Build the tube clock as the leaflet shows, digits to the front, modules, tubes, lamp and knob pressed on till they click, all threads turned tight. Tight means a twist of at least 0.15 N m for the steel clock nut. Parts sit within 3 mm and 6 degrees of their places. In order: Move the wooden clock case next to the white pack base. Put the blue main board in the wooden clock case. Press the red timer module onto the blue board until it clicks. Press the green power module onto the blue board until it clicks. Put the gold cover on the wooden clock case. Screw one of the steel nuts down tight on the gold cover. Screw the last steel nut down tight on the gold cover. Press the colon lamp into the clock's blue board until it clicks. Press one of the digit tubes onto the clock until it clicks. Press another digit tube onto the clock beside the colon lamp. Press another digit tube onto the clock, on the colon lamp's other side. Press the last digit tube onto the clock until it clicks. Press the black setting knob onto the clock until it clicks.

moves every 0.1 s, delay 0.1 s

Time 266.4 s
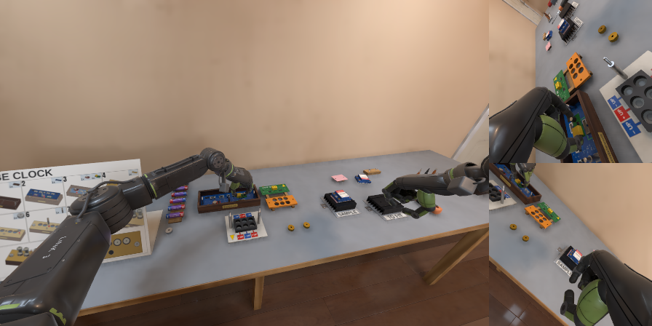C531 R607589337500600500464500593004t517533606i518561608m507544574r490540566l478539559e632558244 L497619388492597524404499471020t515477625i515430625m507455563r490457556l478458551e425571318

L500502499
hold
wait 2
L499500499500500499500
L499502499
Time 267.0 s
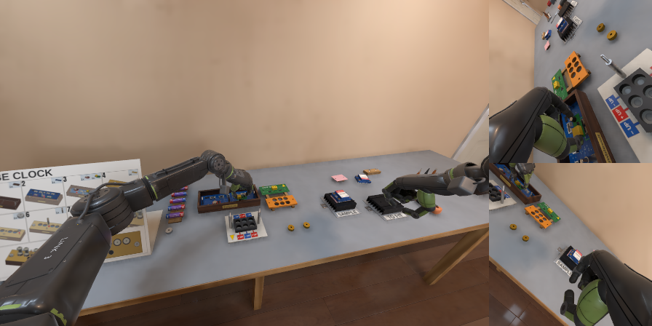C531 R607589337500600500464500593004t517533606i518561608m507544574r490540566l478539559e632558244 L497621388492597524404499471020t515477625i515430625m507455563r490457556l478458551e425572318

L499503499500500499500
L499502499
L499501499
L499501499
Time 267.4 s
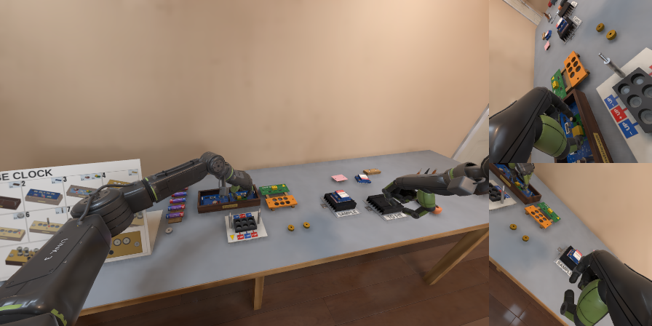C531 R607589337500600500464500593004t517533606i518561608m507544574r490540566l478539559e632558244 L497622387493597523404500471020t515477625i515430625m507455563r490457556l478458551e425573318

L499502499
L499499499
hold
hold
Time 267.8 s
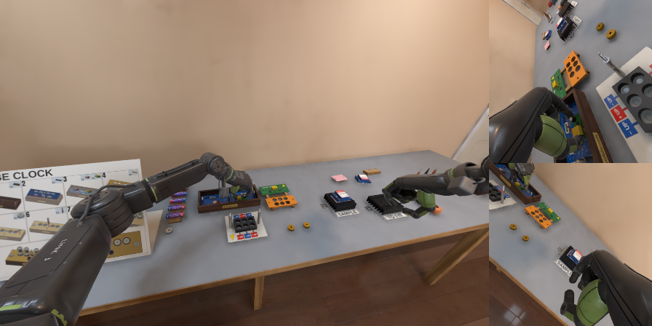C531 R607589337500600500464500593004t517533606i518561608m507544574r490540566l478539559e632558244 L497622388493597524404500471020t515477624i515430625m507455563r490457556l478458551e425574318

hold
hold
hold
hold
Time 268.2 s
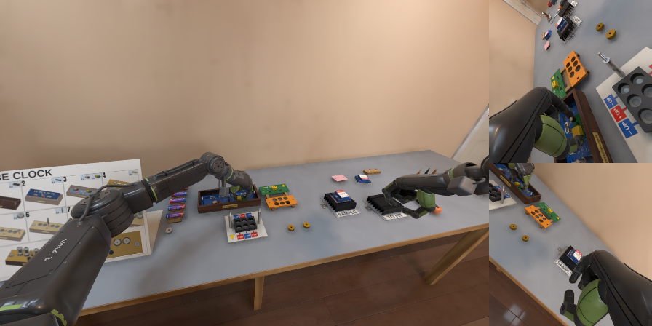C531 R607589337500600500464500593004t517533606i518561608m507544574r490540566l478539559e632558244 L497622387493597523404500471020t515477625i515430625m507455563r490457556l478458551e425574318

hold
L499500499
L499500500
hold
L500501499
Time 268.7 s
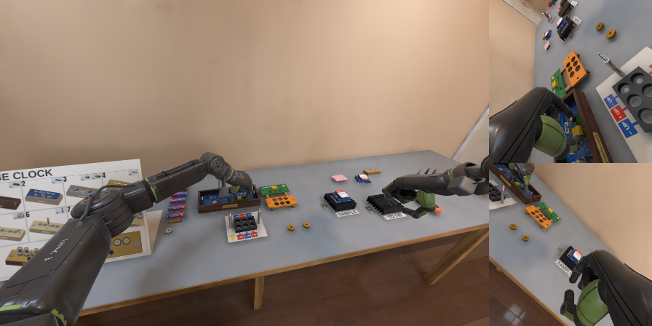C531 R607589337500600500464500593004t517533606i518561608m507544574r490540566l478539559e632558244 L497622388493597524404500471020t515477625i515430625m507455563r490457556l478458551e425574318

hold
L500500500
hold
L499500499
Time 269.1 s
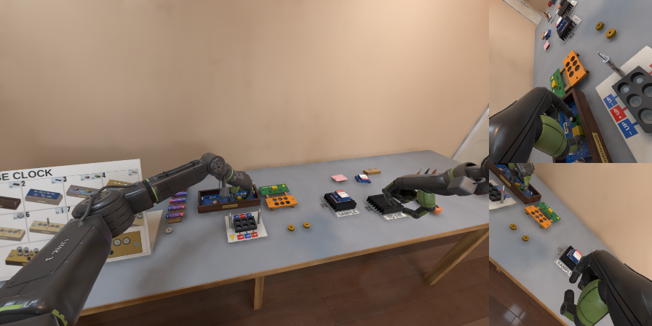C531 R607589337500600500464500593004t517533606i518561608m507544574r490540566l478539559e632558244 L497623388493597523404500471020t515477625i515430625m507455563r490457556l478458551e425574318

hold
L499500499
hold
hold
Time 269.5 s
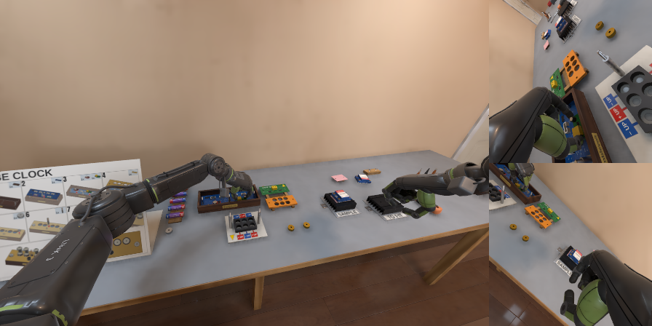C531 R607589337500600500464500593004t517533606i518561608m507544574r490540566l478539559e632558244 L498624388493597523404500471020t515477625i515430625m507455563r490457556l478458551e425574318

hold
L499500499t502475492i503524492
L499503499t503469489i504530489
L499505499i505530489
L499507499t503469489i505531489
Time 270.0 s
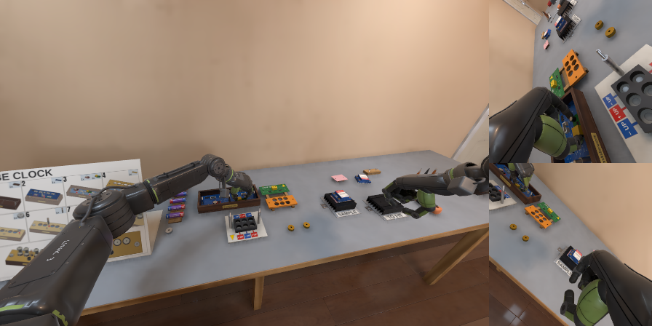C531 R607589337500600500464500593004t517533606i518561608m507544574r490540566l478539559e632558244 L498624388493597524404500471019t516476624i514430625m507455563r490457556l478458551e425575318

L499509499
L499512498
L499514499
L499515499
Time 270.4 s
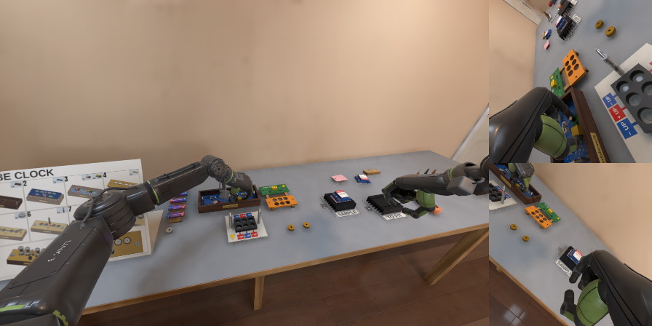C531 R607589338500600500464500593004t517533606i518561608m507544574r490540566l478539559e632559245 L498625389494597525404501471018t515476624i514430625m507455563r490457556l478458551e426575318

L499516498
L498517498
L498518498
hold
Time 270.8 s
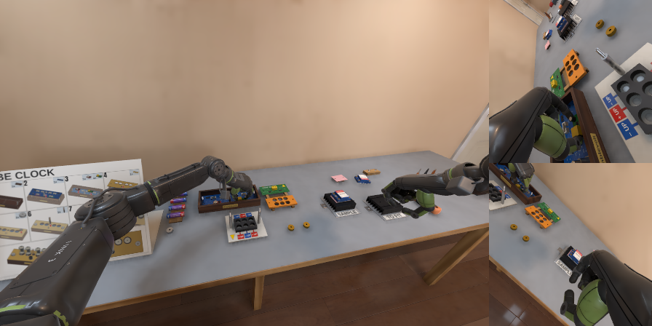C531 R607589338500600500464500593004t517533606i518561608m507544574r490540566l478539559e632559245 L498625389494597525404502471019t514477624i515431625m507455563r490457556l478458551e426576319

hold
L498510498t503473492i504524492
L498505498t501490498i502509498
L499503498t500501500i500499500
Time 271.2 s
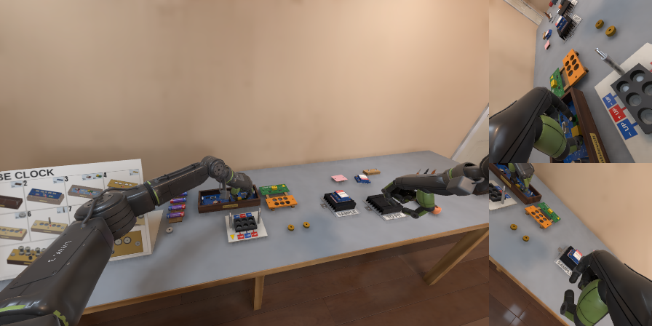C531 R607589338500600500464500593004t517533606i518561608m507544574r490540566l478539559e632559245 L498625389494597525404501471019t515477624i515431625m507455563r490457556l478458551e426576318

L499502498499500501500t500503500i500497500
L499497498t500504500i500495500
L498490498
L499480496
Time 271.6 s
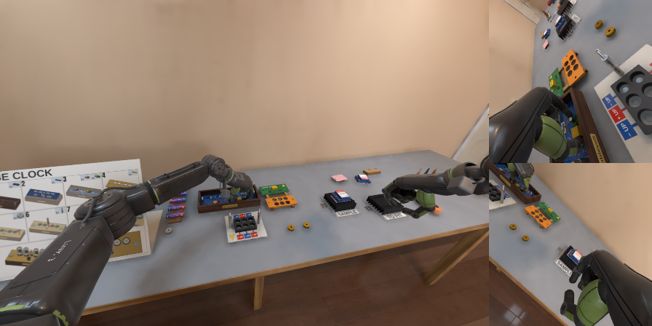C531 R607589337500600500464500593004t517533606i518561608m507544574r490540566l478539559e632558244 L498624388493597523404500471025t514481624i514427625m507455563r490457556l478458551e426575318

L499473493t500506500i500494500m500501505r500502503l501502503
L493473487499498499500t500509500i500490500m500502507r500503504l500501503
L484475483498495499500m500501508r500502506l500501504
L475476478496492499500m500501507l501503504
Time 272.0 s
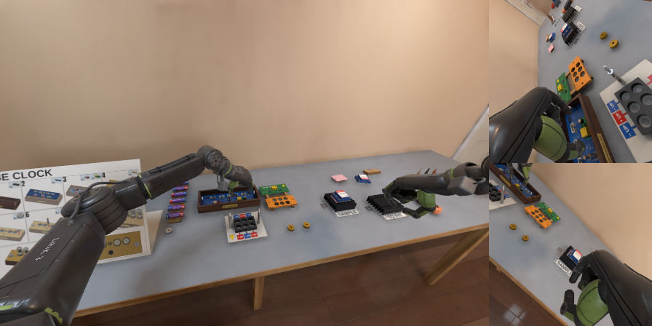C531 R607589337500600500464500593004t517533606i518561608m507544574r490540566l478539559e632558244 L496614384493597522405500469035t514488624i514419625m507456568r490460559l478459554e422571317

L468476473496490498500r500500503l501502504e464485485
L465476471495489498500t501501500r500500502e462486481
L465477471495490499500r500500502l501500502
L466477471495490499500m500500501r500500502
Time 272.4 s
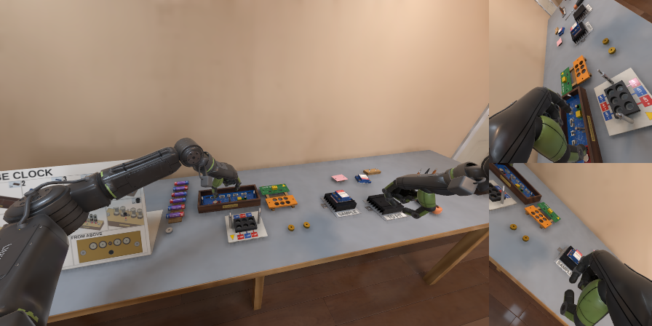C531 R607588337500600500464500593004t517533606i518561608m507544574r490540566l478539559e632558244 L483603372493599515411500455039t515491624i514416625m507457573r490460563l478461558e407565311

L466476471495489498500r500500502l500500502
L466476471494489498500
L466477471494490499500r500500501
L466476471495490499500
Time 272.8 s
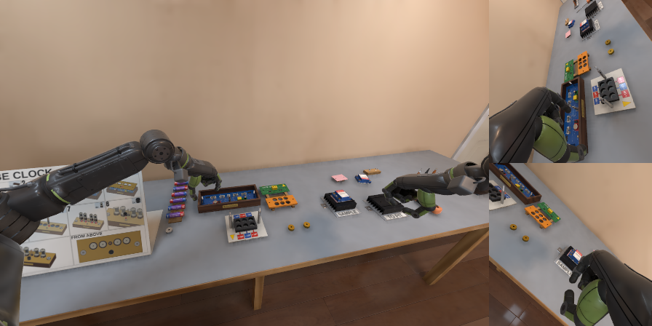C531 R607588337500600500464500593004t517533606i518561608m507544574r490540566l478539559e632558244 L468594359493600507419499441040t515491624i514416625m507457574r490460566l478461560e393561300

L466476471495489498500
L467477472495490498500
L469479474495491499500
L475483479496492499500
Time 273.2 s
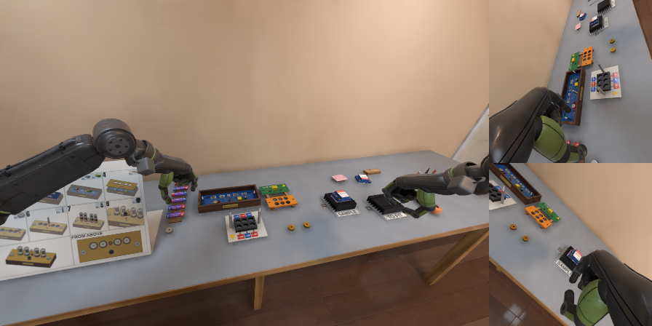C531 R607588337500600500464500593004t517533606i518561608m507544574r490540566l478539559e632558244 L454584347496600500430497429040t515491624i514416625m507457574r490460566l478461560e383558287

L483488486497495499500
L492494493498498500500
L498497497
hold
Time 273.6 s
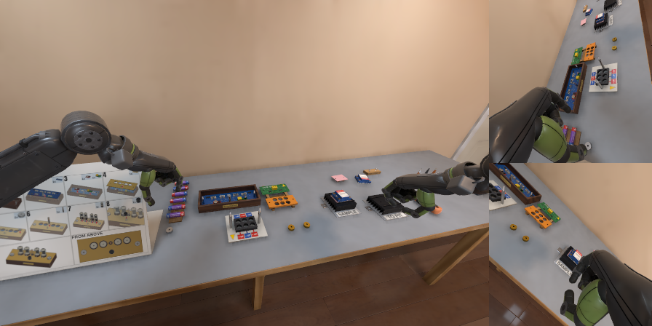C531 R607588338500600500464500593004t517533606i518561608m507544574r490540566l478539559e632558245 L448580341497600496434495425040t515491624i514416625m507457574r490460566l478461560e379557280

hold
hold
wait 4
B500502502
B501509510
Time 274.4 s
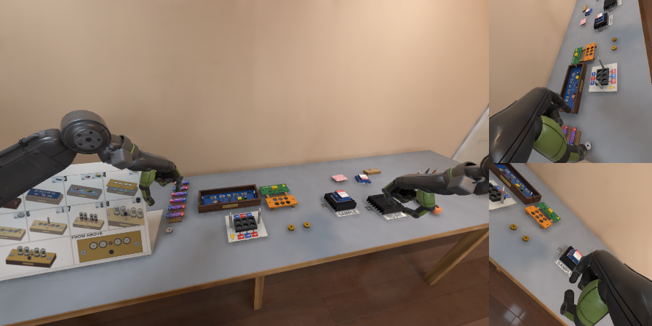C531 R607588338500600500464500593004t517533606i518561608m507544574r490540566l478539559e632558244 L448580341497600496434495425040t515491624i514416625m507457574r490460566l478461560e379557281

B501519520
L496500501 B501530531
B501539540
B502547548
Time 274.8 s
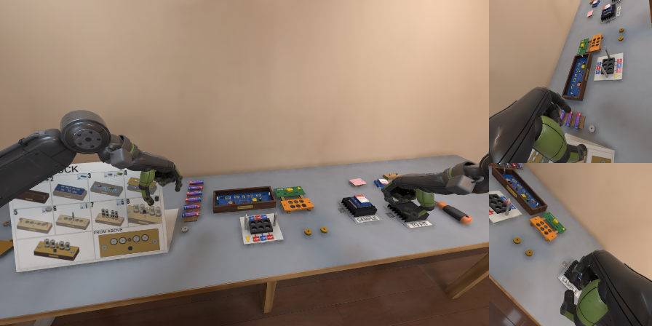C531 R606589338500600500464500593004t517533606i518561608m507544574r490540566l478539559e633558242 L447579342496600496434494425040t515491624i514416625m507457574r490460566l478461560e380557282

B502553554
B501558560
L500499498 B500561563
B500562565
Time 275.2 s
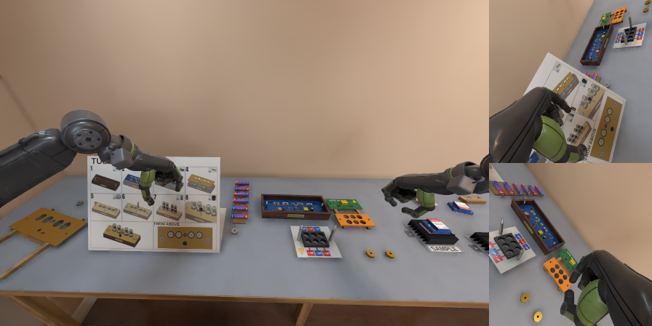C531 R606589337500600500464500593004t517533606i518561608m507544574r490540566l478539559e636558240 L447580341496600495434494425040t515491624i514416625m507457574r490460566l478461560e383556282

B501562566
B501561565
B501559561
B501554555
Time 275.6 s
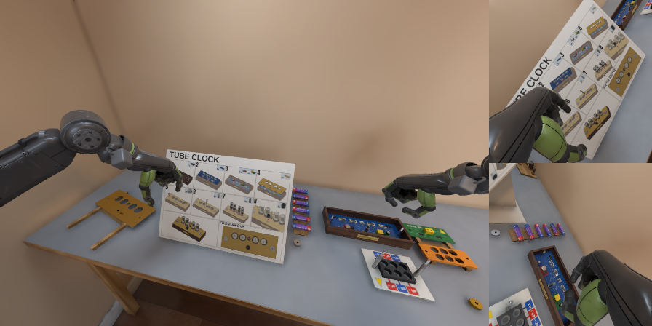C531 R607588337500600500464501593004t517533606i518561608m507544574r490540566l478539559e636558240 L448580341497600496434495425040t515491624i514416625m507457574r490460566l478461560e384556282

B501547548
B501539541
B501530532
B501521522
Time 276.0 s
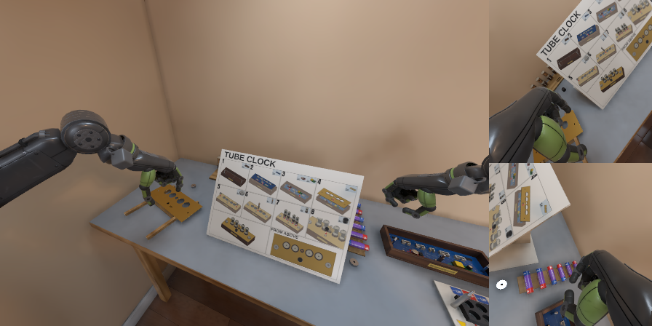C531 R607588337501600500464501593004t517533606i518561608m507544574r490540566l478539559e636558242 L448580341497600496434495425040t515491624i514416625m507457574r490460566l478461560e383556281

B501511512
hold
hold
hold
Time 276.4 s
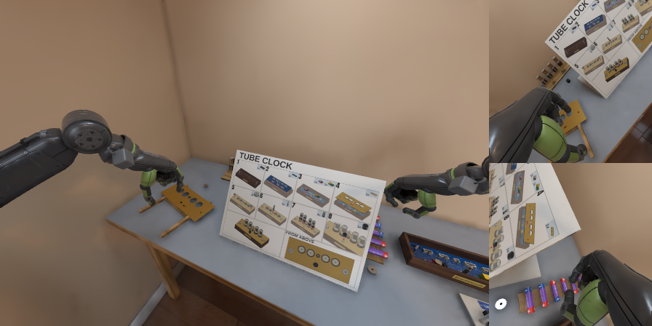C531 R607588337500600500464501593004t517533606i518561608m507544574r490540566l478539559e633558244 L448580341497600496434495425040t515491624i514416625m507457574r490460566l478461560e380556281

hold
hold
hold
hold
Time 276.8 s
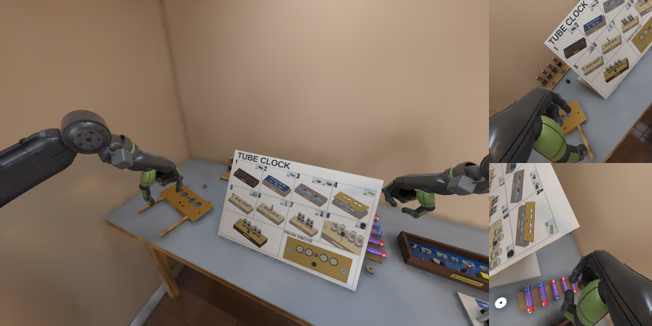C531 R607588338500600500464500593004t517533606i518561608m507544574r490540566l478539559e632558245 L448580341497600496434495425040t515491624i514416625m507457574r490460566l478461560e379557281

hold
hold
L496508511
L492518524
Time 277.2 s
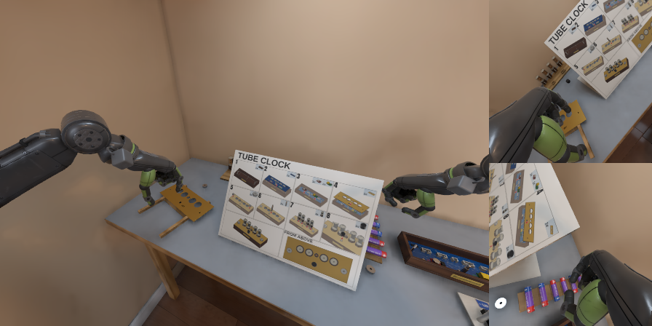C531 R607588338500600500464500593004t517533606i518561608m507544574r490540566l478539559e632558245 L447580342497600496434495425040t515491624i514416625m507457574r490460566l478461560e379557281

L489526532
L488530537501500500500
L488531539
L487530538502499500500
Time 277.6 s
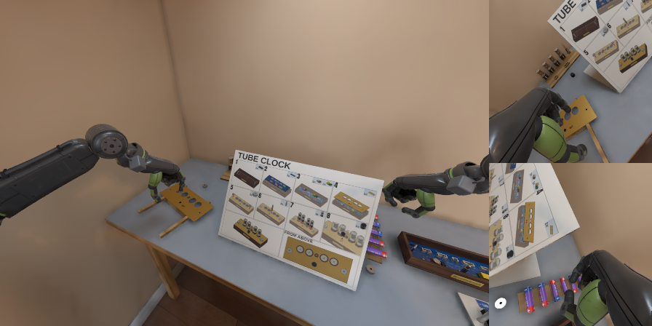C531 R607588338500600500464500593004t517533606i518561608m507544574r490540566l478539559e632558245 L443592357497600496434494425040t515491624i514416625m507457574r490460566l478461560e381559284

L487530539
L488530539
L488530538501500499500
L488528536
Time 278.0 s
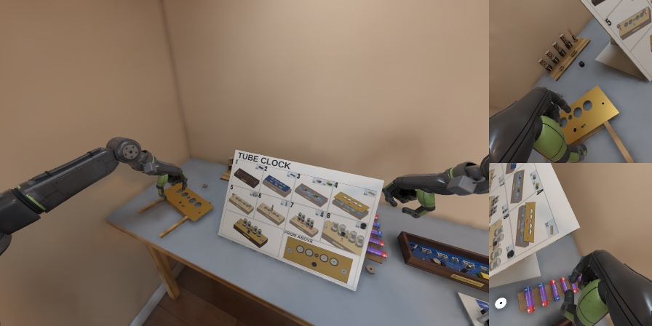C531 R607588337500600500464500593004t517533606i518561608m507544574r490540566l478539559e632558244 L437606374497600496435495424040t515491624i514416625m507457574r490460566l478461560e386564292

L491522529502500500500e516507517
L494516520e512503512
L497506510
L499501502
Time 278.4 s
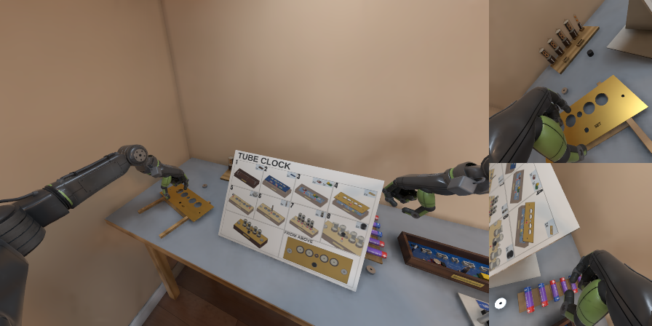C531 R607589337500600500464500593004t517533606i518561608m507544574r490540566l478539559e632558244 L433616386497600497435496424040t515491624i514416625m507457574r490460566l478461560e393568299

hold
hold
L500511500500499500500
L501522500
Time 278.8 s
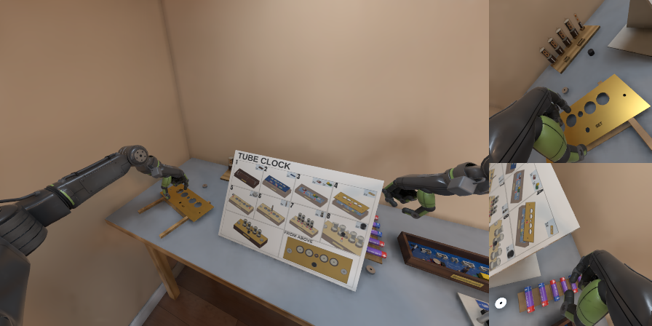C531 R607589337500600500464500593004t517533606i518561608m507544574r490540566l478539559e632558244 L433616386497600498435497424040t515491624i514416625m507457574r490460566l478461560e394568299

L502523499500499500500
L501516499
L500511499
L500508499
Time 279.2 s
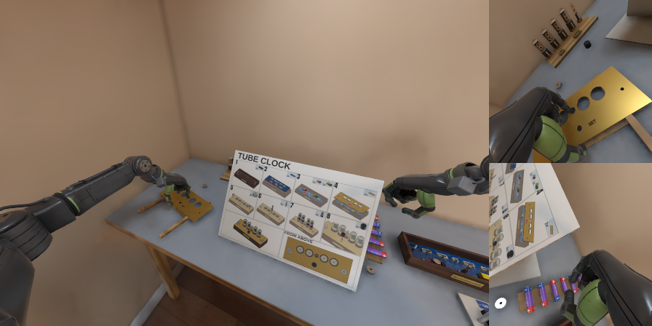C531 R607589337500600500464500593004t517533606i518561608m507544574r490540566l478539559e632558244 L433626386497600498436496423040t515491624i514416625m507457574r490460566l478461560e394571299

L500507499
L500508498i501499501
L499508498
L499508498
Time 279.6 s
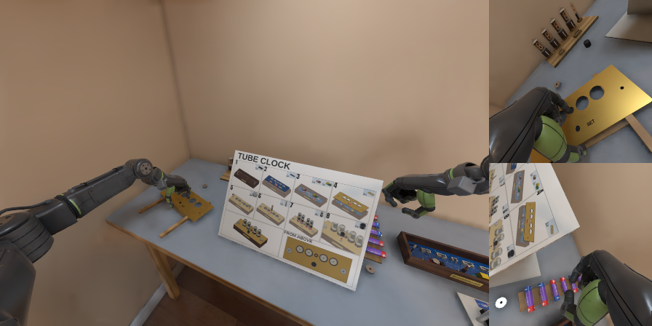C531 R607589338500600500464500593004t517533606i518561608m507544574r490540566l478539559e632558245 L434627387498600500436498423039t515491624i514418625m507457574r490460566l478461560e394573300

Li501497501
hold
Lt500495500i501504500
L498509497496500502500i501505500
L498510496495501502500t500495500
Lt500496500
